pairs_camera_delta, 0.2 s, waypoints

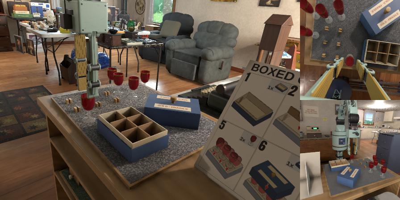R -192 -43 661, -8 91 40, 63 36 -69, 56. Base. Camera 1169, 7 -91 -40

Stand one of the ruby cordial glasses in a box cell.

position x=-2 y=+24 z=+10 rotation rx=-0.1 ry=+0.4 rz=+0.2 | base forward=+0 left=+0 turn_left=+0.0
